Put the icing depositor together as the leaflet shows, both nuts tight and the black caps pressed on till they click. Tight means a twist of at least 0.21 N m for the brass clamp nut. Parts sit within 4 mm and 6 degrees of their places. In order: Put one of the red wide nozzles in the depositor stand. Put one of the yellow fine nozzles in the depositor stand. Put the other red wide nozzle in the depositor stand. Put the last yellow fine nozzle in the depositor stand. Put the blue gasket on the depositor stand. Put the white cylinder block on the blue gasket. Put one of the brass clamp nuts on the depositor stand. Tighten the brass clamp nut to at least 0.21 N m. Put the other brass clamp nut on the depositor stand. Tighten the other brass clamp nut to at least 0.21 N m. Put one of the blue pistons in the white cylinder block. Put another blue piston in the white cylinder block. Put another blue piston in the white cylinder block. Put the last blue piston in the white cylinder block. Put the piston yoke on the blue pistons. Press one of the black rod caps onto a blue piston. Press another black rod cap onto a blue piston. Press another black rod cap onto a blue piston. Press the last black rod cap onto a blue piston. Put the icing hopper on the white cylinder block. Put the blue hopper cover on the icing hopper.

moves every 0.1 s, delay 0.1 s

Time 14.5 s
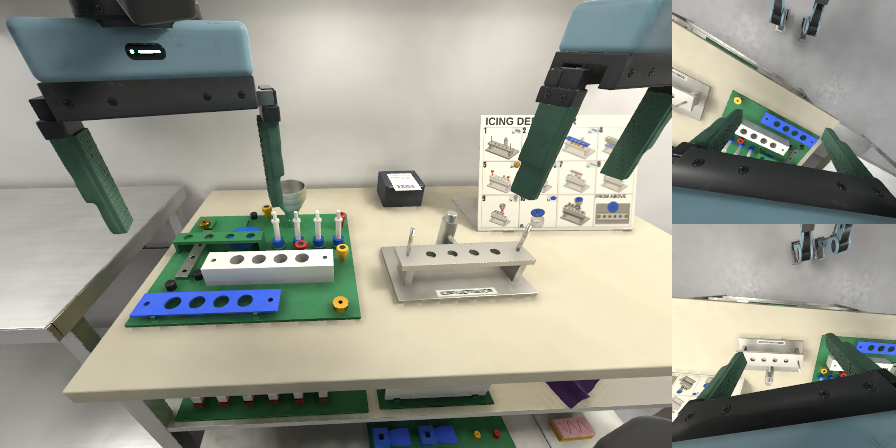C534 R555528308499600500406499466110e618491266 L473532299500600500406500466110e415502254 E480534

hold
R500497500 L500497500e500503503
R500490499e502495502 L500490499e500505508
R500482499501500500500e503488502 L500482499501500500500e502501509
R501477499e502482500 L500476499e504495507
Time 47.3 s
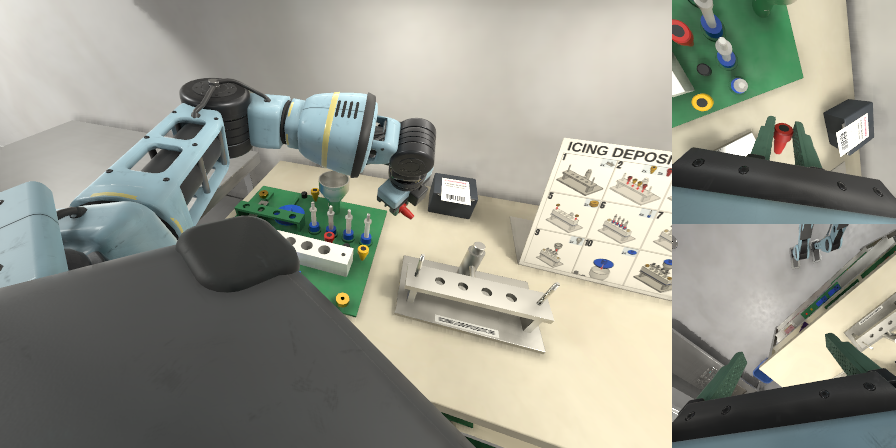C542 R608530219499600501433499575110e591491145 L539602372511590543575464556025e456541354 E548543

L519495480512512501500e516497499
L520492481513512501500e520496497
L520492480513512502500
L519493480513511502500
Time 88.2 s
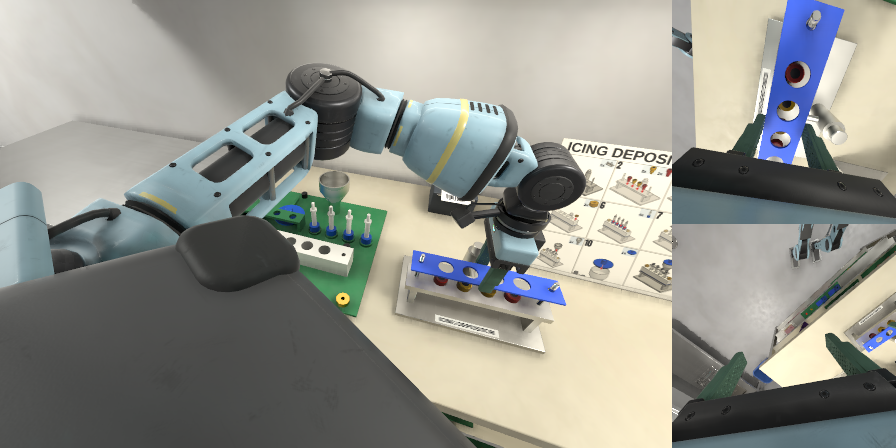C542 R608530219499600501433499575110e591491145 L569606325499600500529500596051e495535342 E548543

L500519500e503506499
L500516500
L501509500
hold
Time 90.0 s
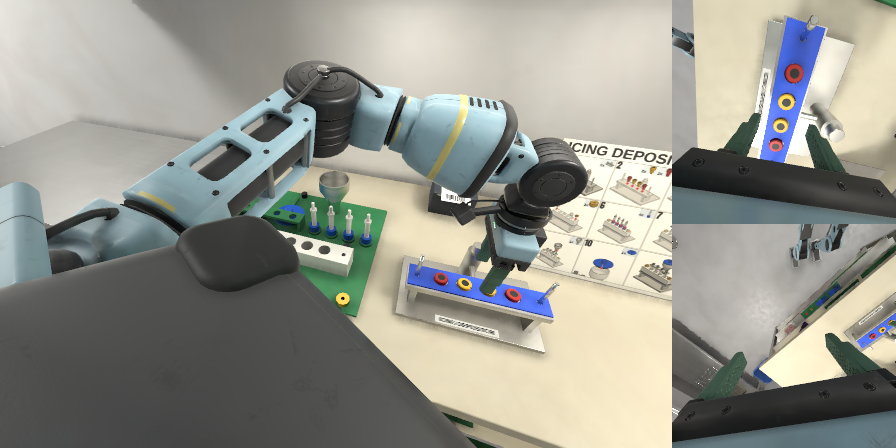C542 R608530219499600501433499575110e591491145 L568601326499600500529500596063e494533342 E548543

L457489517e457493517
L455497518500501500497e456497515
L454504518e455500513
L454506518
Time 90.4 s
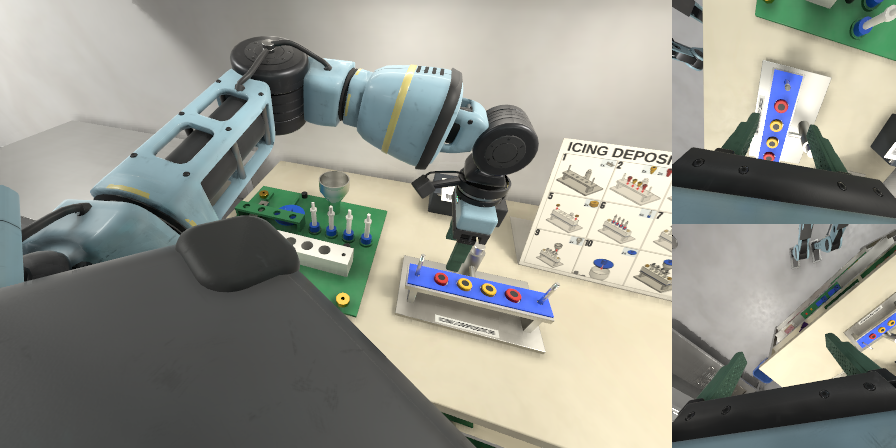C542 R608530219499600501433499575110e591491145 L548595333500600500530500596065e471528350 E548543

L454509517
L455508517
L455509518
L454510518500501500505e452509499
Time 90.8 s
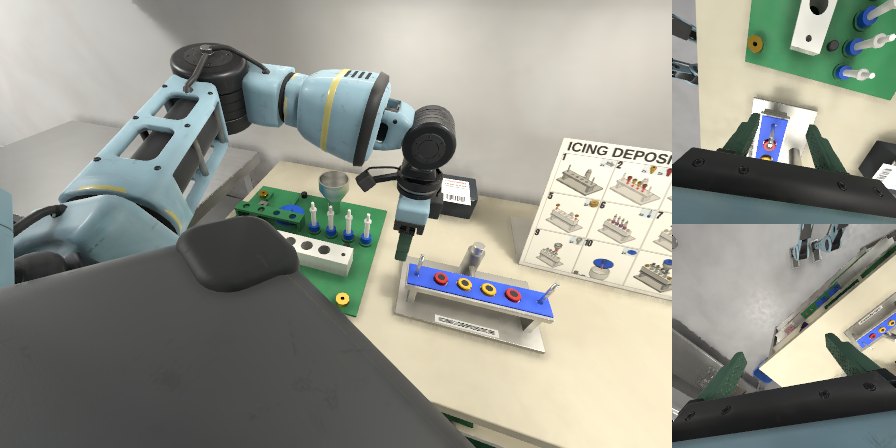C542 R608530218499600501433499575110e591491145 L530598340500600500530500596065e455531353 E548543

L454510517e452510496
L455509517e454511493
L455510517500500501497
L455511518
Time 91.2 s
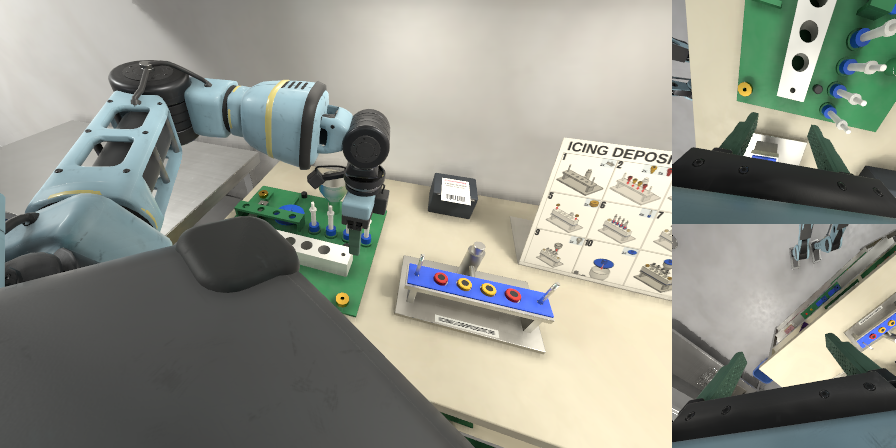C542 R608530218499600501433499575110e591491145 L510602348500600500531500595070e433536351 E548543

L454513518
L456512517500501500500
L460513515
L466514513
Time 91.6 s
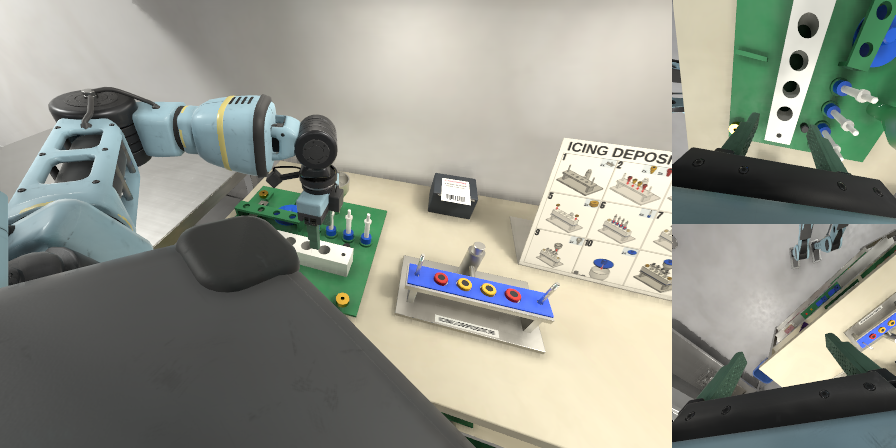C542 R608530218499600501433499575110e591491145 L490608356500600500531500595067e414543344 E548543

L476514510
L485512506
L493507503
hold
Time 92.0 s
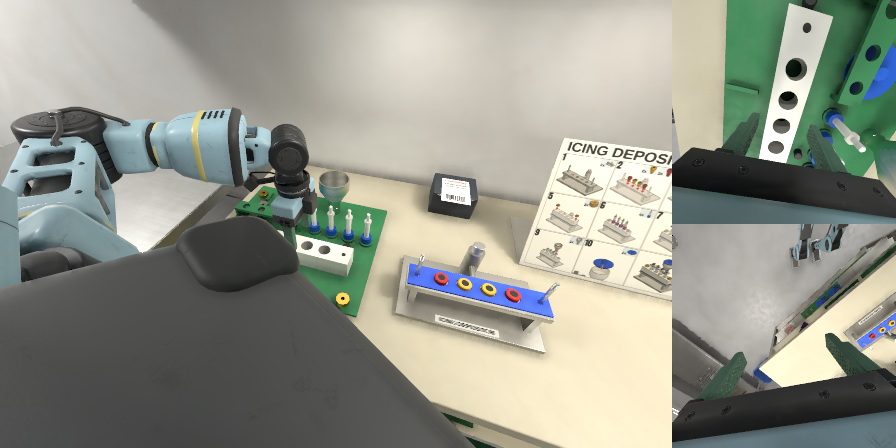C542 R608530218499600501433499575110e591491145 L478614360500600500532500595067e404548338 E548543

hold
hold
L500507500
L500515500
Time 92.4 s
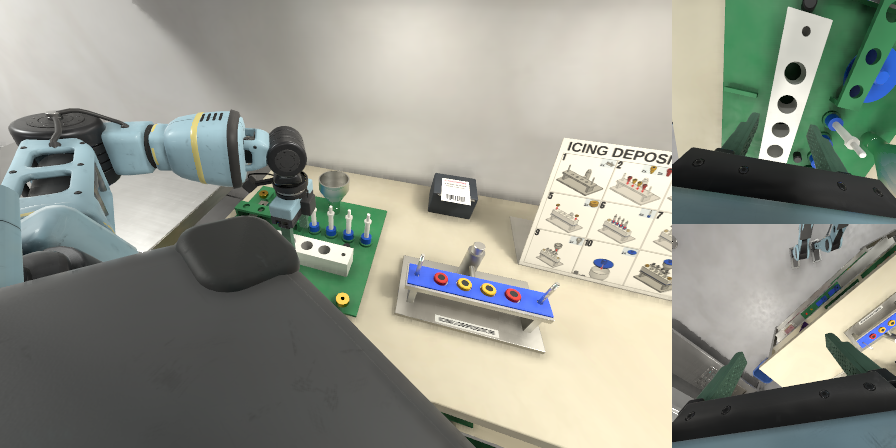C542 R608530218499600501433499575110e591491145 L478614360500600500532500595067e404548338 E548543

L500518500
L500517500
L500515500
L500513500
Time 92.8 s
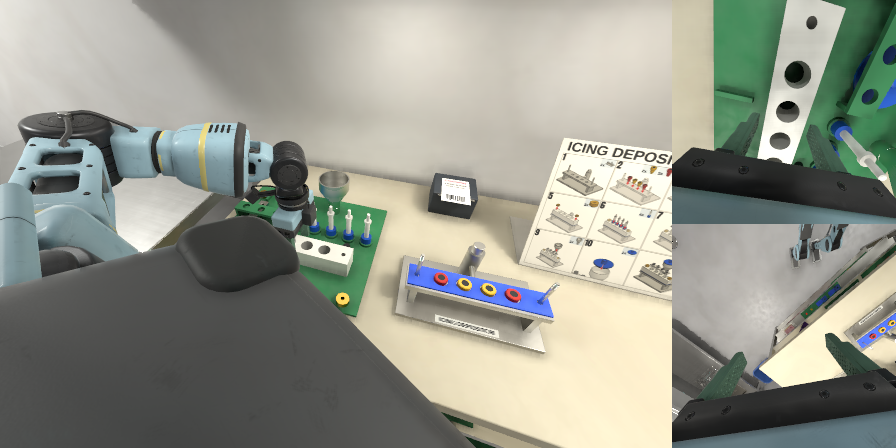C542 R608530218499600501433499575110e591491145 L478622360500600500532500595067e405548339 E548543

L500507500
hold
hold
L500500500500500500473
hold
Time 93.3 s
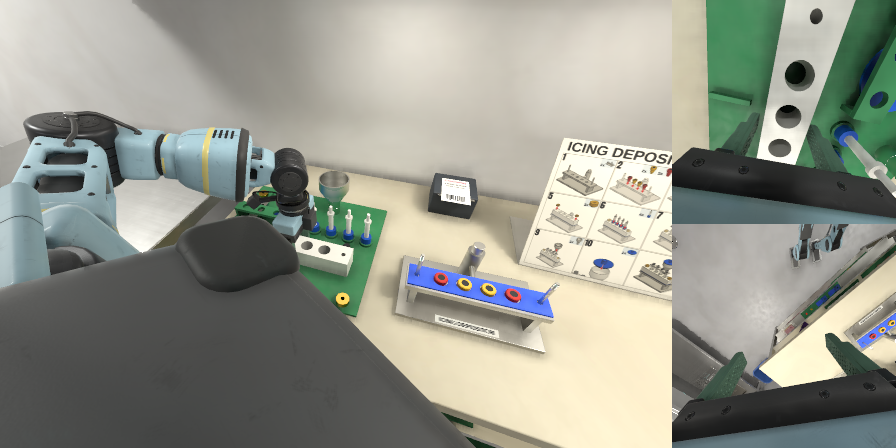C542 R608530218499600501433499575110e591491145 L478625360500600500531500595067e406548339 E548543

hold
L500500500
hold
hold
L500488500
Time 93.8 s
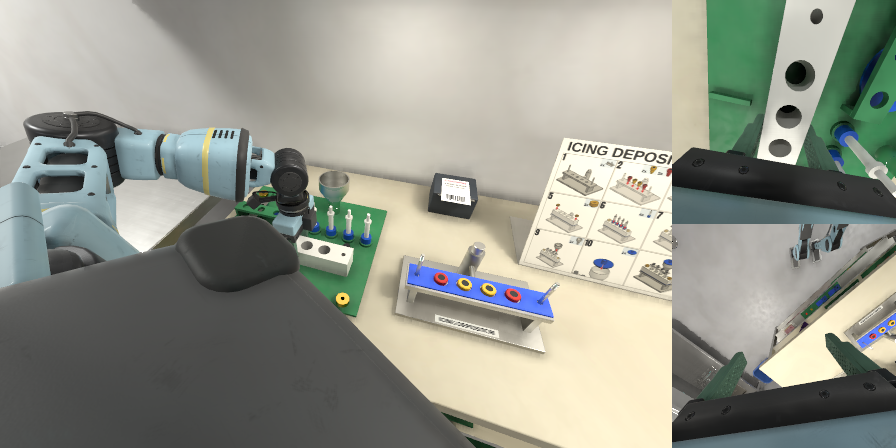C542 R608530218499600501433499575110e591491145 L478625360500600500531500595052e406548339 E548543

L500475500
L501460500
L502450499
L509447496
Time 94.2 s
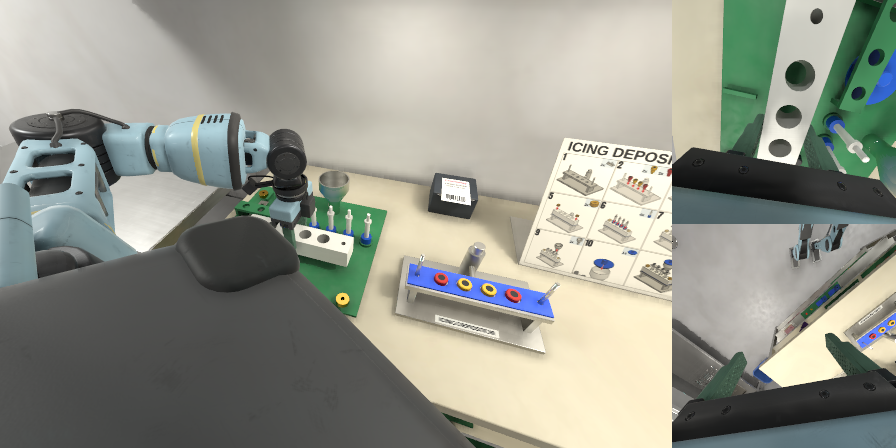C543 R608530218499600501433499575110e591491145 L478613360500600500531500595052e404548338 E548543

L518451493
L531460489e524483516
L541469485e534477519
L546476483e541477519
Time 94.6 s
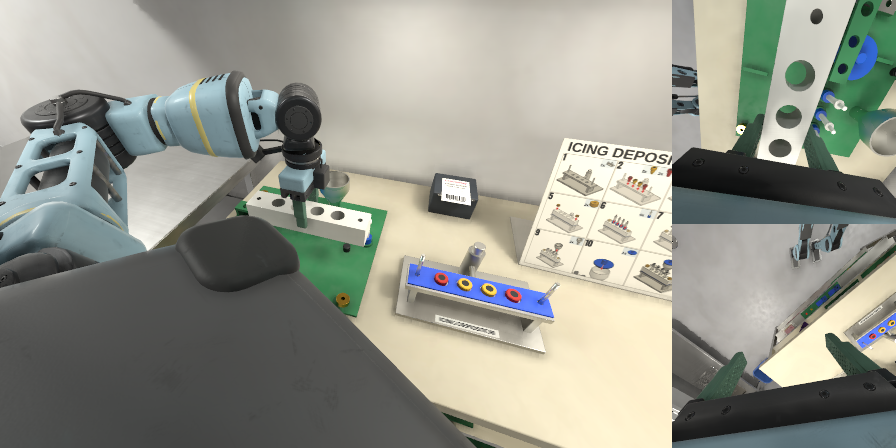C542 R608530219499600501433499575110e591491145 L488594356499600500531500595052e410543342 E548543

L549482481e544476517
L549487481
L550488481
L549491480500499500500
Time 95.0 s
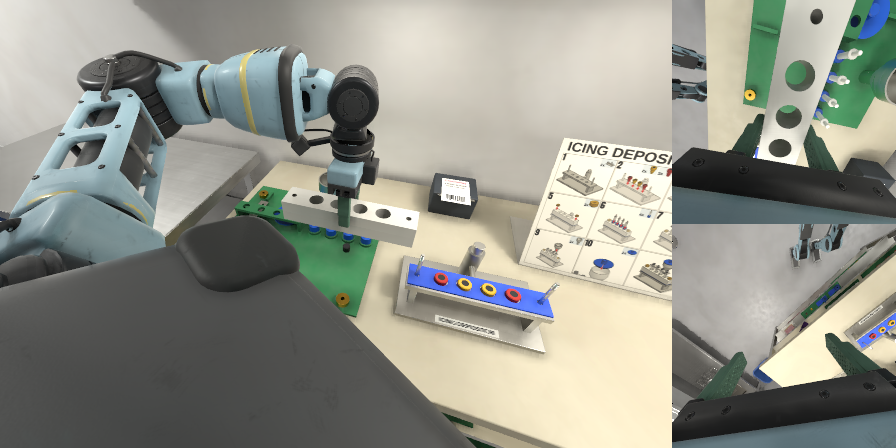C542 R608530219499600501433499575110e590491145 L509587348499600500531500595052e429533349 E548543

L550491480e550483504
L550492481e551484500
L550491481e552488497
L549492481e550491494
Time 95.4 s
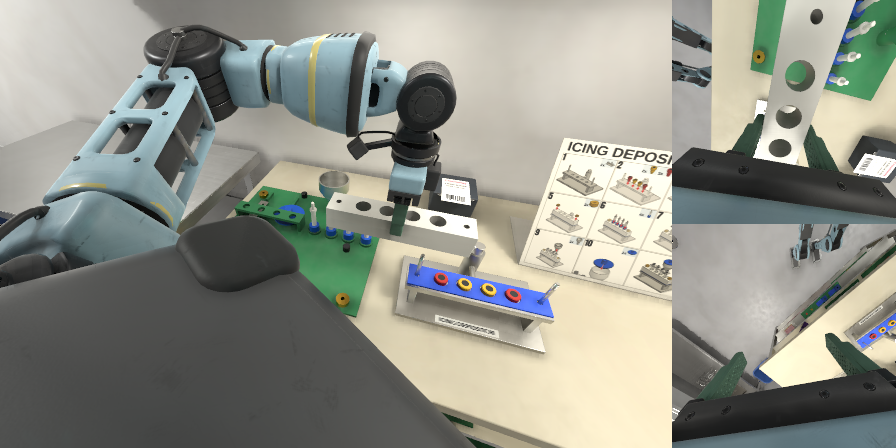C542 R608530219499600500433499575110e590491145 L534584339499600500530500595052e458525351 E548543

L550493480500499499500e550493491
L550496481e550496488
L549499481e549498485
L546502482e546500483
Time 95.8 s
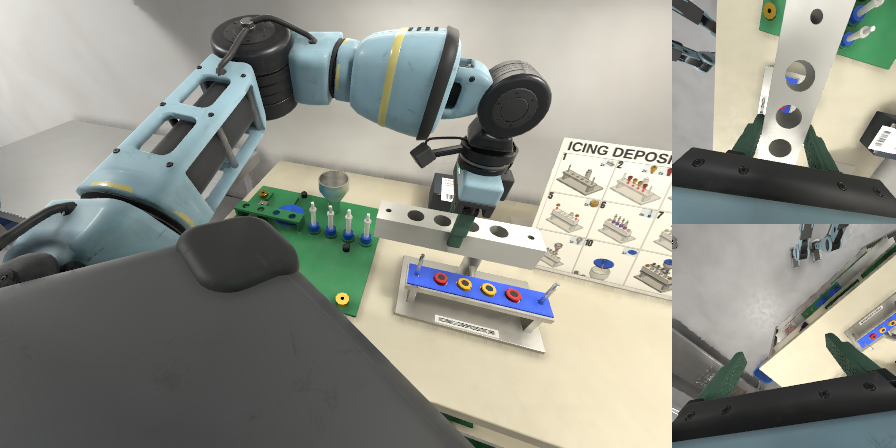C542 R607529218499600500433499575110e590491145 L556583330499600500529500596052e480523346 E548543

L539508485500500500500e539505484
L526513490e526508489
L514514495e515507494
L504508500e504504499
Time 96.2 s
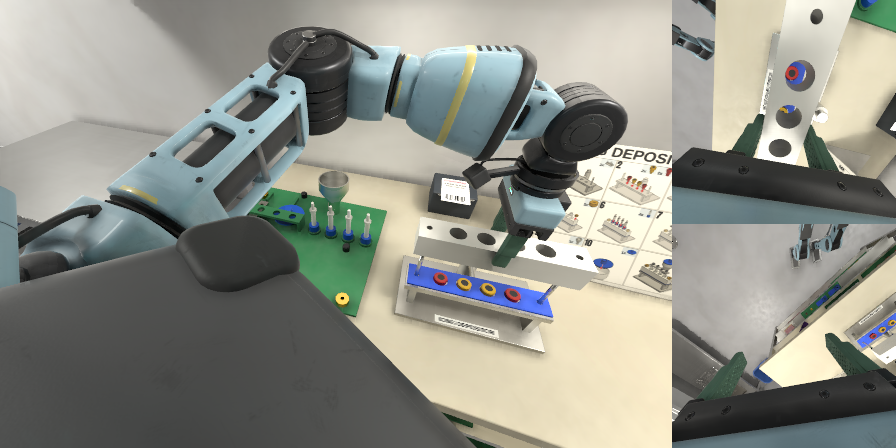C542 R608530219499600501433499575110e590491145 L568588325499600500529500596052e492525341 E548543

Le499502501
hold
hold
hold
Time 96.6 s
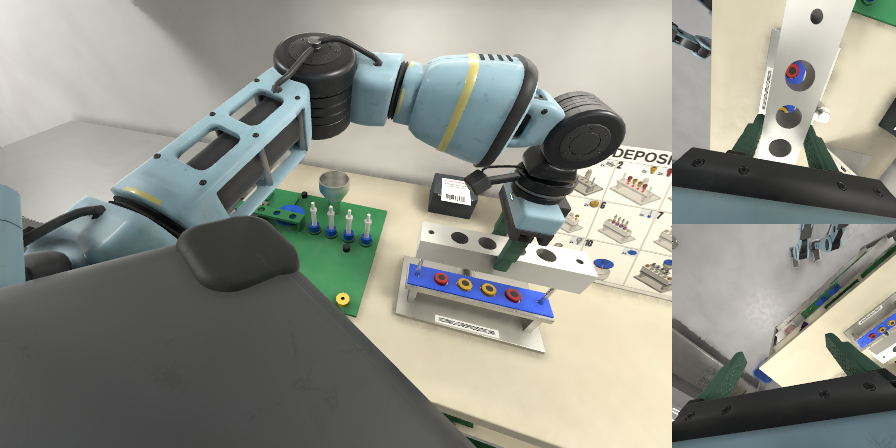C542 R608530219499600501433499575110e591491145 L569589325499600500529500596052e494527341 E548543

hold
L500503500
L500508501
L500508500
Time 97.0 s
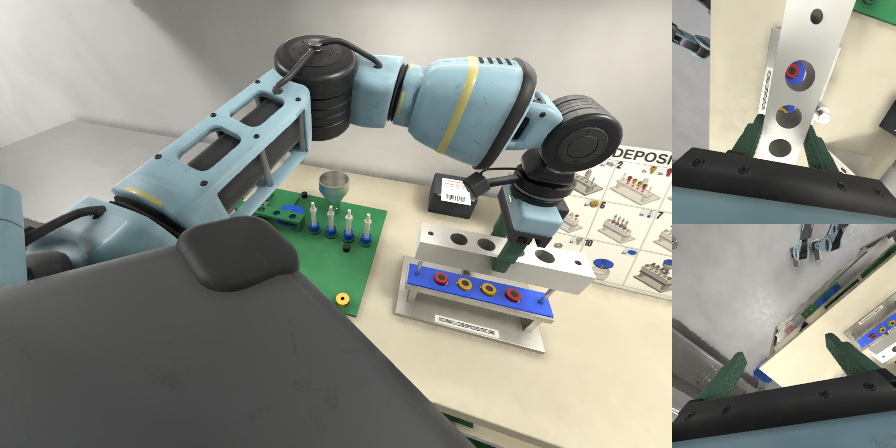C542 R608530219499600501433499575110e591491145 L569592326499600500529500596052e494528341 E548543

L500505500
L500505500
L500508500500500499500
L500512500e500504501
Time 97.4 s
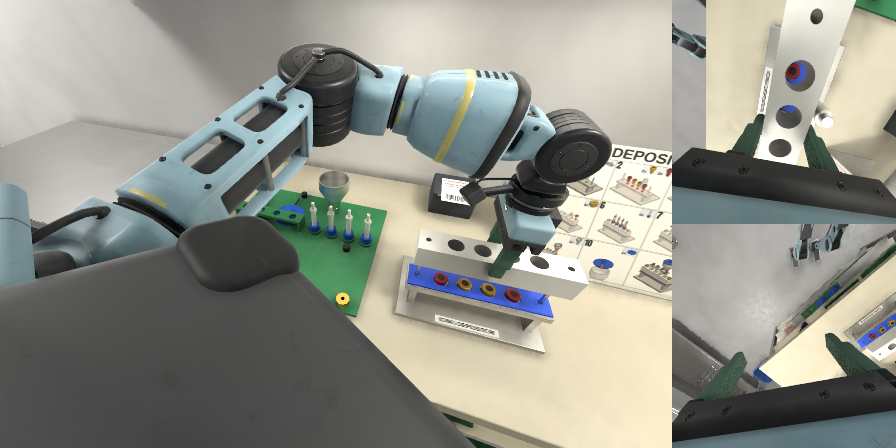C542 R608530219499600501433499575110e591491145 L569595326499600500529500596052e494529341 E548543

L499517500e501506501
L499523500e503509501
L499530501e503514502
L500532501e503517502
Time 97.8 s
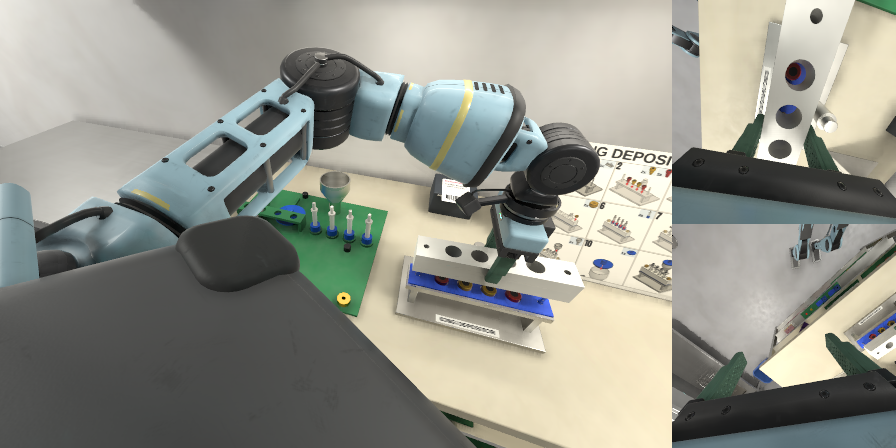C542 R608530219499600501433499575110e591491145 L569601326500600501529499596052e495530342 E548543

L501513501e503505499
L500505501
hold
hold
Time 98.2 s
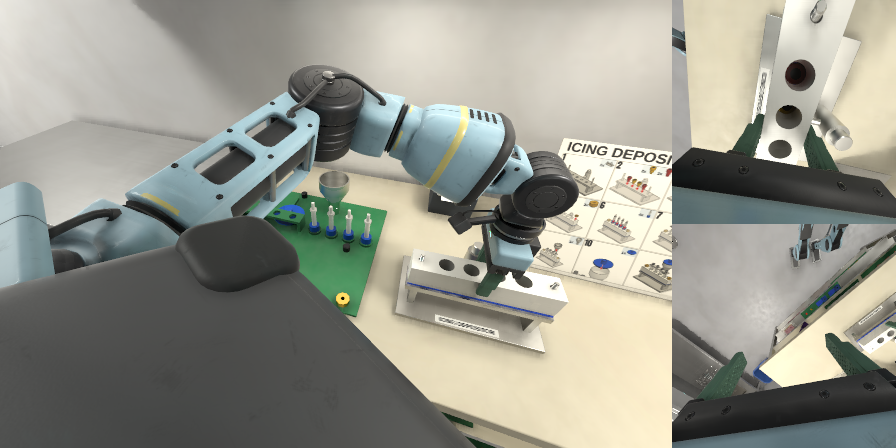C542 R608530219499600501433499575110e591491145 L569608326499600500529500596051e496535342 E548543

hold
L500501500500499499514
L501501500499499499512
L500501500499500499500
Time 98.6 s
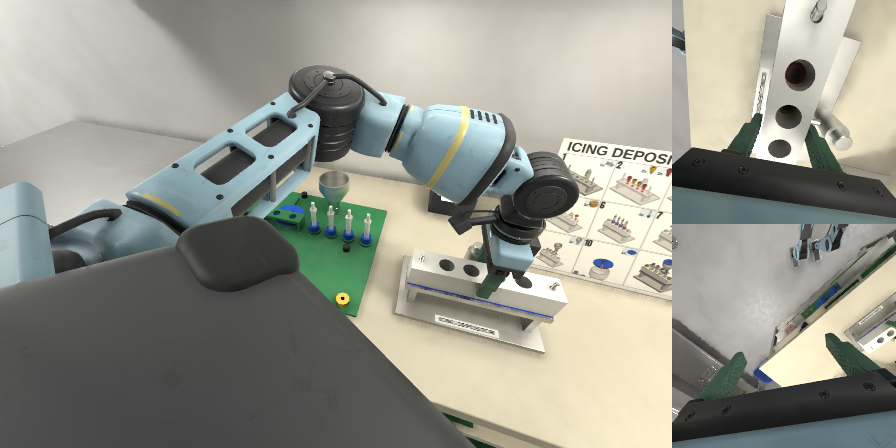C542 R608530219499600501433499575110e591491145 L569609326499600500528500596065e496535342 E548543

hold
hold
hold
L500489500
L499477500
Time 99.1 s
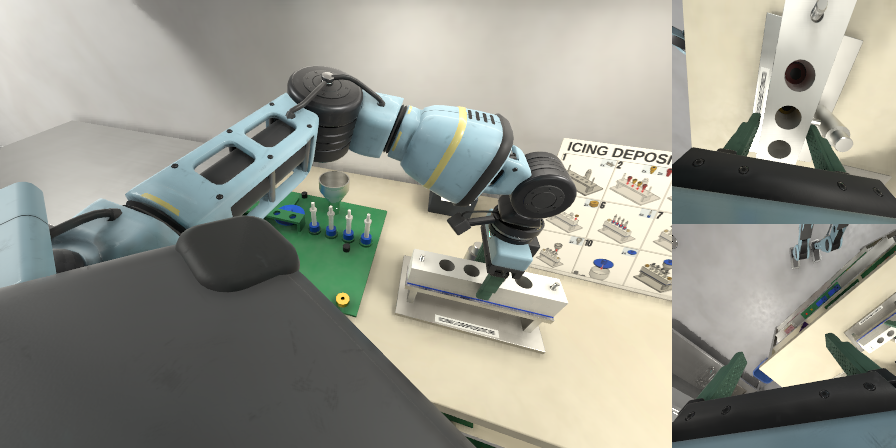C542 R608530219499600501433499575110e591491145 L569608326500600500529501596064e495535342 E548543

L495470500500498500500
L488470500500495500497
L474478501500489500507e477482508
L461490501500484501506
